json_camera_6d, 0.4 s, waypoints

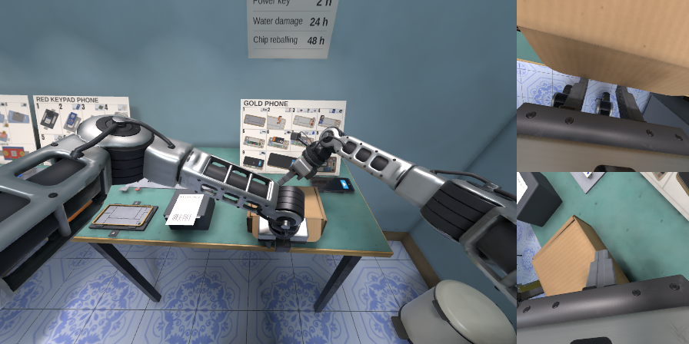R 79 32 612, -62 57 54, 42 -34 84, 0. L 56 198 499, 1 65 76, 100 3 -4, 44. Base. Head 3 39. Camera 495, 0 -78 -63
{"right": {"position": [0.079, 0.032, 0.612], "rotation": [-0.662, -0.749, 0.036, 0.425, -0.335, 0.841], "gripper": 0.000}, "left": {"position": [0.056, 0.198, 0.499], "rotation": [0.051, -0.760, 0.648, 0.999, 0.035, -0.038], "gripper": 0.044}, "base": [0.000, 0.000, 0.000], "head": [0.052, 0.680]}

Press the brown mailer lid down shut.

{"right": {"position": [0.079, 0.038, 0.615], "rotation": [-0.668, -0.743, 0.043, 0.424, -0.333, 0.842], "gripper": 0.000}, "left": {"position": [0.058, 0.147, 0.492], "rotation": [0.048, -0.766, 0.641, 0.999, 0.031, -0.038], "gripper": 0.044}, "base": [0.000, 0.000, 0.000], "head": [0.055, 0.681]}
